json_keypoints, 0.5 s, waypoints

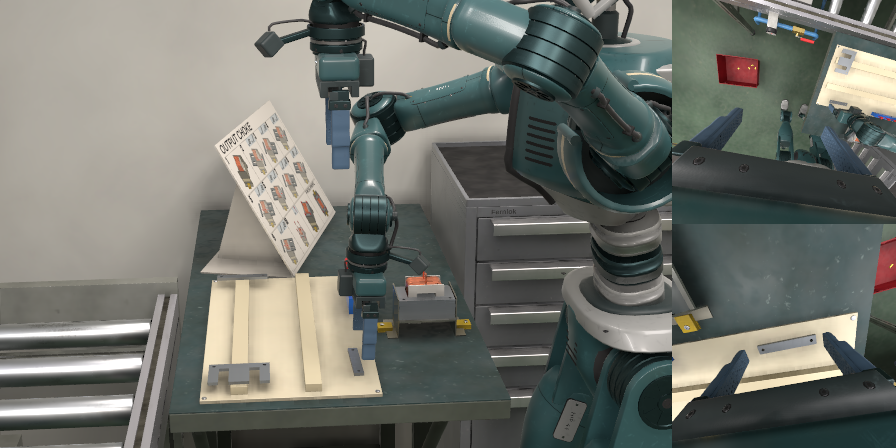R 372 -73 45, 5 -1 -100, -4 100 -1, 104. L 430 234 442, 0 0 -100, 0 -100 0, 110. Base. Camera 515 1585 788, -6 -95 -31, -100 6 -1
{"right": {"points": [365.8, -71.5, 164.4, 374.1, -134.3, 45.2, 368.9, -10.8, 43.9]}, "left": {"points": [430.2, 234.5, 561.8, 430.3, 169.5, 441.8, 430.1, 299.5, 441.8]}, "base": [0.0, 0.0, 0.000]}

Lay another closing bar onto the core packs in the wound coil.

{"right": {"points": [364.5, -70.7, 131.8, 372.5, -133.3, 12.5, 368.0, -9.8, 11.4]}, "left": {"points": [430.2, 234.5, 561.8, 430.2, 169.4, 441.9, 430.1, 299.4, 441.8]}, "base": [-0.2, -0.1, 0.000]}
